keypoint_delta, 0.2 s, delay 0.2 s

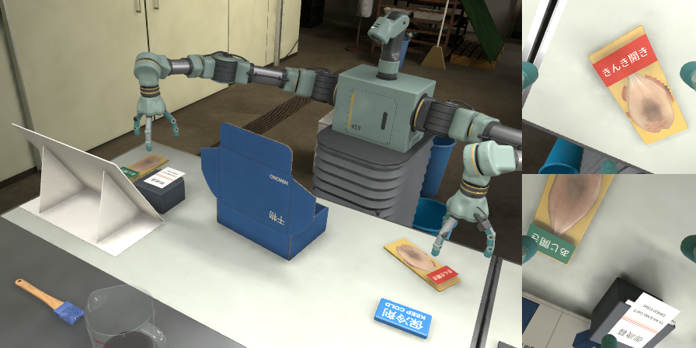R -333 650 1377, 0 100 0, 86 0 -50, 134, tips 0 -75 147, 65 37 147, -65 38 146. L 524 694 912, 0 100 0, -87 0 -50, 133, tips 0 75 147, 64 -37 146, -65 -38 147. Base. Camera 803, 2 49 87, 100 -4 0

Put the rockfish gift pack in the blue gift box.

R495503503498500501506498497t500500500i500500500m500500500 L497498503496500497504499502i500500500m500500500 B494435500
